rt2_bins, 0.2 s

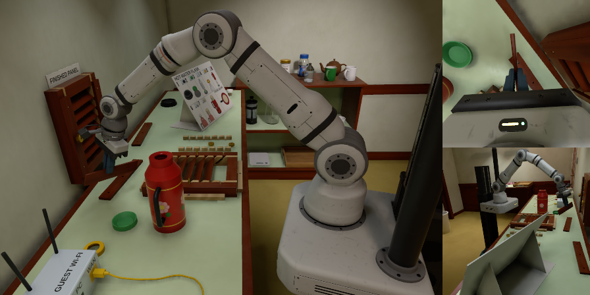R 742 22 919, 31 6 -95, 89 -37 26, 6. Base. Camera 107 694 1401, 31 -84 -44, -94 -33 -3

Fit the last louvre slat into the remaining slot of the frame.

0 112 113 133 137 131 100 255 128 128 128
